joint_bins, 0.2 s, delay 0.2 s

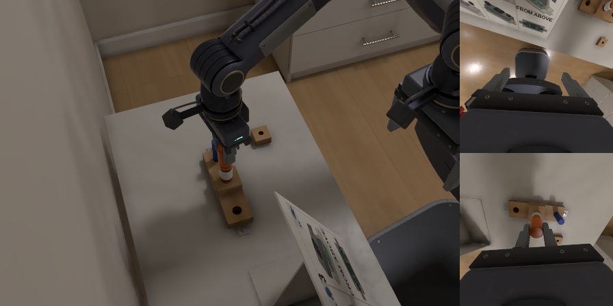R joints 9 40 6 73 -26 68 5, 564 -299 135, -1 0 -100, 0 -100 0, 26. L joints -48 28 -3 81 -13 86 48, 375 -39 317, 0 0 -100, 0 -100 0, 110. Torso joints 494. Camera 815 228 951, -26 -52 -82, -87 49 -3

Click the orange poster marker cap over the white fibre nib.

128 129 128 128 128 126 128 22 128 128 128 127 128 128 128 255 128
